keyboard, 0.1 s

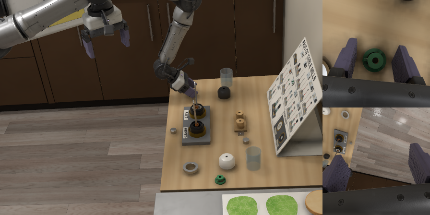R -222 664 1273, 0 100 0, -89 0 -45, 94. L 0 1259 1925, 71 71 2, 2 1 -100, 57. Base. Camera 2127, -6 57 82, 99 11 0

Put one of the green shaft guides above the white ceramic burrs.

-
